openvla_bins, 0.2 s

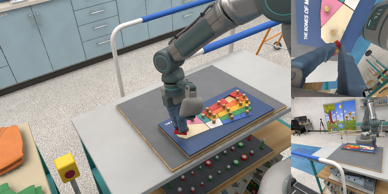R 126 105 906, 21 89 39, 48 25 -84, 11. Base. Camera 1508, -11 -81 -58

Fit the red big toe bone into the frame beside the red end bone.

160 108 150 127 104 111 27 128 128 128
